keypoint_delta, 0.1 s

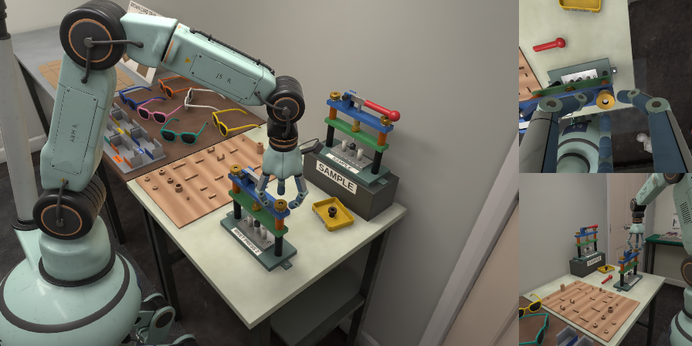R 50 612 691, 0 100 0, -5 0 -100, 40, tips 0 -28 146, 24 14 147, -24 14 146. Base. Camera 813, 0 61 79, 100 0 0

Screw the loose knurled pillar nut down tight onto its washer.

R500506500493499504507499496t500500500i500501500m500500500 B500500500
